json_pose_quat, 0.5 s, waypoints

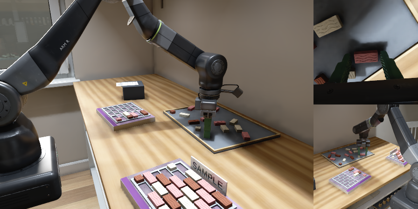R 651 -122 24, 0 1 -100, -64 -77 0, 51. Base. Camera 191 -702 370, 40 86 -32, 90 -43 -2
{"arm": {"position": [0.651, -0.122, 0.024], "rotation": [0.002, -0.940, 0.342, 0.003], "gripper": 0.051}, "base": [0.000, 0.000, 0.000]}

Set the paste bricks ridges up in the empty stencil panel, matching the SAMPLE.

{"arm": {"rotation": [0.001, -0.940, 0.342, 0.002], "gripper": 0.030}}
